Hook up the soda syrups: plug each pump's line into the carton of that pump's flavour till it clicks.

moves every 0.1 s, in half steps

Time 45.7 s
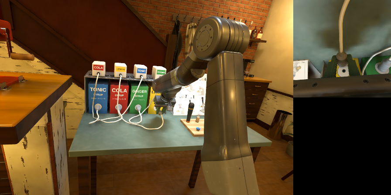C519 R528596461489587548402500478023e544496356

R494498520
R499498504
hold
hold
R500498498
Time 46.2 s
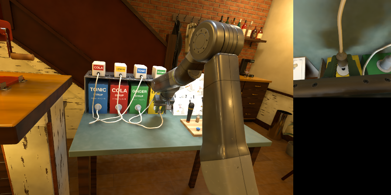C519 R527597465489587548402499478023e543497359

R498496502500500498500
R497496507
R498498509
R498498509
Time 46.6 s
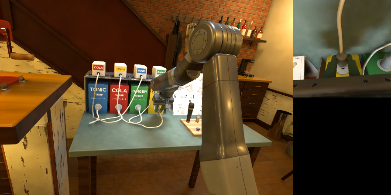C519 R526596467490587548402500478023e543498360

R498498509
R498498509
R500498508
R500498508
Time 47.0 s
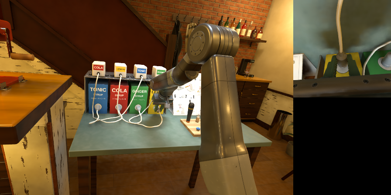C519 R526596469490587548402500478023e542499361

R498498509
R496498511500500500500
R496498513
R496498513
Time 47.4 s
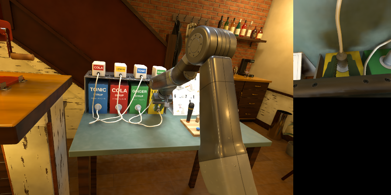C519 R525596471490588547402500479023e542500363

R496498513
R497498515
R495498517
R494498522
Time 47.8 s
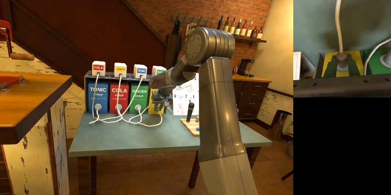C519 R525596472490588546402500479023e541501365

R494498522
R500500500502500500500
hold
R501498496502500502500
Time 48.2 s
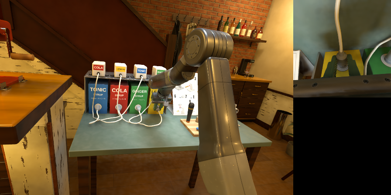C519 R525597473490588547402501479023e541501365

hold
hold
hold
R499496496502500500500
R501496494
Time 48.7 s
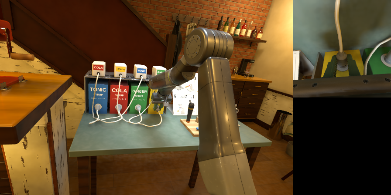C519 R525597473490588547402500479023e541501365

hold
hold
R500498498
hold
hold
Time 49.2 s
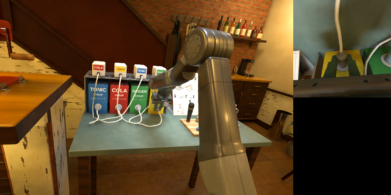C519 R525597473490587548402501479023e541501365

hold
hold
hold
hold
hold
R500498498500500500521
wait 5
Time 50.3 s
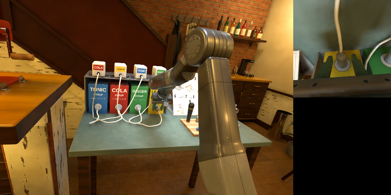C519 R525597473490587548402501479044e541501365

hold
hold
R504480487
R507460474
R509440464
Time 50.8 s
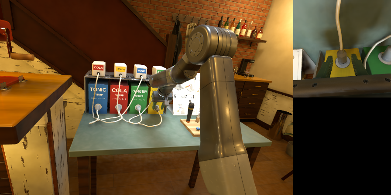C519 R525592471490587548402501479044e542499361

R508428460
R507422456
R509422455
R510424457
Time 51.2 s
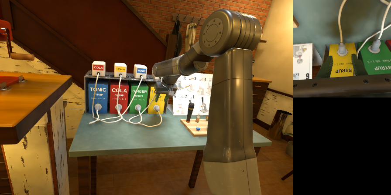C519 R527576462490587548402501479044e546492348

R509430462
R506448470
R504464481
R502482491
